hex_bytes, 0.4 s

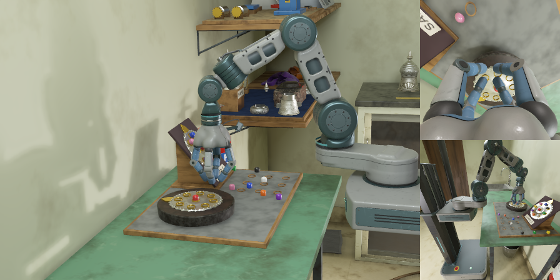R -16 585 1684, -1 100 0, -23 0 -97, 25, tips 0 -22 157, 22 0 157, 0 22 157, -22 0 157. Base. Camera 688, -1 27 96, 100 5 0

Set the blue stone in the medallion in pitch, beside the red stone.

A353F28A2800800800D4580080080080980080D80080D803800800800800800800
